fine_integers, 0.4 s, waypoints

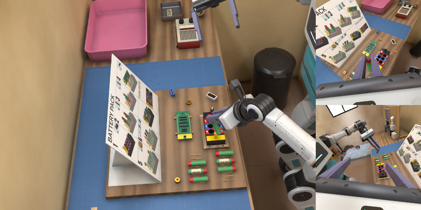R 455 -106 364, -12 90 -41, 90 -7 -42, 128. L 503 179 231, 45 -51 -73, -75 -66 1, 17. Base. Camera 606 1026 1266, 6 -66 -75, -100 1 -9
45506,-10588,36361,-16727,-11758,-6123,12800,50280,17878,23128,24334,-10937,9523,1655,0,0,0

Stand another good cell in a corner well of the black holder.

45537,-10604,36342,-16738,-11758,-6124,12800,49966,13147,18976,18435,-12315,11941,0,-23,1,-1
